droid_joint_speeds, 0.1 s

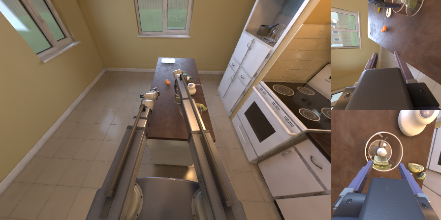R joints -9 206 206 -14 -79 11, 907 -87 140, 23 -20 -95, -4 -98 20, 71. L joints -4 43 55 0 -28 -76, 758 122 255, 88 -6 -47, -47 -20 -86, 45. Torso joints 803. Camera 40 6 827, 67 4 -74, 7 -100 0

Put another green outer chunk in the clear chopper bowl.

[0.11, -0.003, -0.003, -0.19, -0.27, 0.45, 0.60, 0.00, 0.000, -0.001, 0.00, 0.00, 0.00, 0.44, 0.000]
